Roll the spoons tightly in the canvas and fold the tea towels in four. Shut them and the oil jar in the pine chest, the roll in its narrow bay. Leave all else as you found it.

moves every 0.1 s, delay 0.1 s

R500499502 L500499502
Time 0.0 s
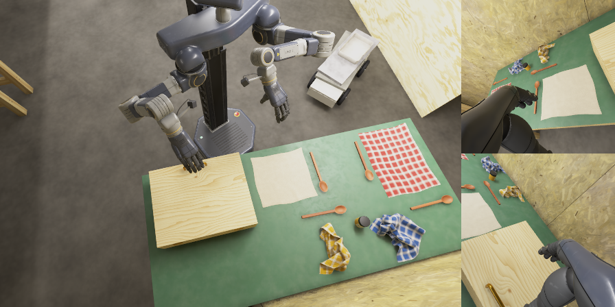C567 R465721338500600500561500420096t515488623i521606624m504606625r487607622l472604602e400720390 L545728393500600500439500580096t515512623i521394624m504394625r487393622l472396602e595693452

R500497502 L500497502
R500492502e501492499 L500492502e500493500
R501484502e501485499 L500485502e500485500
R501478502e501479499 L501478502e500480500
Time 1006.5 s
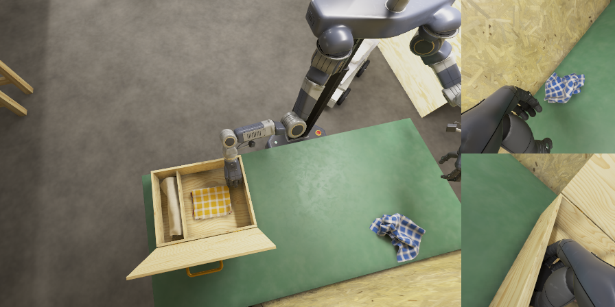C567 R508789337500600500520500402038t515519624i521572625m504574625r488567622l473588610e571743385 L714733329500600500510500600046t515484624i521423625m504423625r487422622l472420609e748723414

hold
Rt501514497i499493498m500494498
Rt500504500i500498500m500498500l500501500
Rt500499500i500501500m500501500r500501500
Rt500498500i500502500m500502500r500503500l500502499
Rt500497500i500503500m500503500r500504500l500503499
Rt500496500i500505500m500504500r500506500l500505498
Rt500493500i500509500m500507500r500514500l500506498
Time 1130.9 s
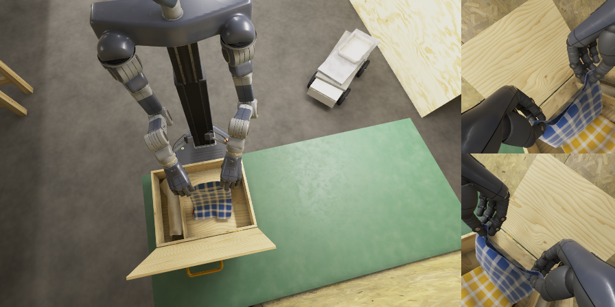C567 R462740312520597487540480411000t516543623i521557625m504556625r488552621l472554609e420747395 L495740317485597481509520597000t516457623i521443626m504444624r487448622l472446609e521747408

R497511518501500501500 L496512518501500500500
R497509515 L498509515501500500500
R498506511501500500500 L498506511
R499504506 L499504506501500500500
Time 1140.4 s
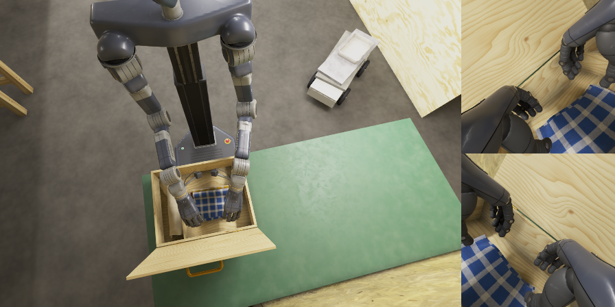C567 R466780291520597485539478410045t514517624i521577625m504577625r487578621l472580610e419747394 L498781296485597481511521597046t514483625i521423626m504423625r487422622l472420609e520747408

R491463501501503503500 L507475512501498498500
R488464500501504503500 L510476514501498498500
R488464500502504503500t501501500r500498500l500498500 L511478515501497498500
R487464500502504503500t501506500i500498500m500499500 L512479517501497497500
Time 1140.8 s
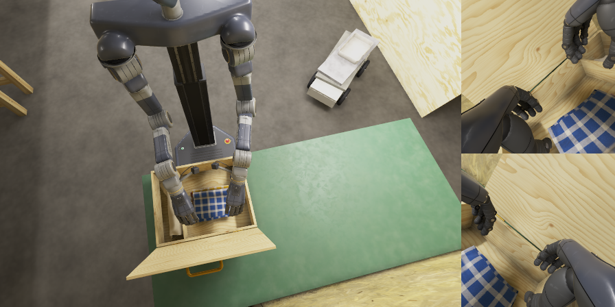C567 R462764291516598485536481409045t514517624i521577625m504577625r487578621l472580610e421746391 L501771301488597481509521597046t514483625i521423626m504422625r487422622l472420609e519748410

R487464499501504503500t500503500i500497500m500497500r500497500e514493485 L513480518501497497500
R486466499501503503500t500504500i500498500m500498500l500498500 L514483519501497498500
R485466500502503503500t500509498i500494499m500496499r500497500l500497500 L514486519502497498500
R483466499502503502500t500502500i500499500m500499500 L516488520501497498500
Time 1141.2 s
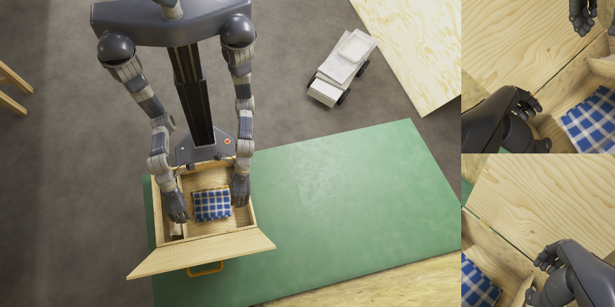C567 R456749290510599487531484406039t515521624i521575625m504575625r488575621l472578610e426744385 L507762308492598481505519598046t514483625i521423626m504422625r487422622l472420609e518749414

R483466499501502501500t501507499i500496500m500497500r500497500l500497500 L517491521500497498500
R482466499501502501500t500498501i500501501m500500501 L517494522500497499500
R482467499502503502500t500505500i500497500m500498500r500497500l500497500 L518496522501497499500
R482467498502503502500t500498501m500497500 L519497523501497499500
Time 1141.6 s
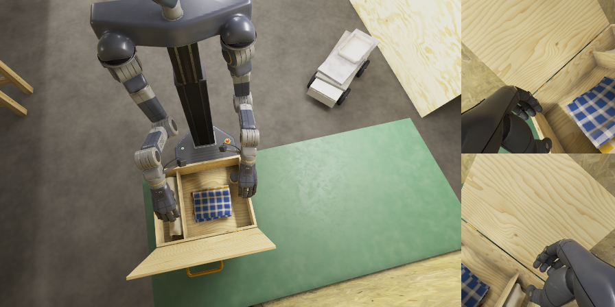C567 R448732289507599489527487405031t515526624i521572626m504573625r488572621l472574610e431737373 L515758318496598482500518598046t514483625i521423626m504422625r487422622l472420609e514750422

R482467498502502502500t500502500i500497500m500498500r500497500l500497500 L519498523500497499500
R482467499502502502500t501508498i500494499m500496499 L519498523500497499500
R482467499501503501500t500499500i500499500m500498500r500497500l500497500 L519498523500497499500
R482466499501503501500t500504499i500498499 L519498523500497499500
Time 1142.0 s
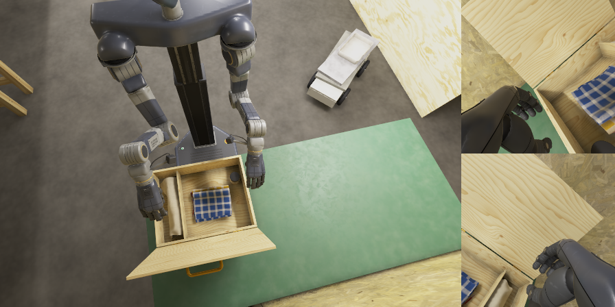C567 R440718288504600492524491403022t516531623i521567625m504569625r488569621l472571610e433729363 L524757328498598482496518598046t514483625i521423626m504422625r487422622l472420609e509750429

R482466499502503501500t499498501i500499500m500498500r500497500l500497500 L519498523501497499500
R482467499502502502500i500499500m500499500e502473476 L519498523501497499500
R483468499502502502500t500506498i500496499m500498499 L519498522500497499500
R486474499501502501500t500499500i500501500m499500500 L515499518500498499500
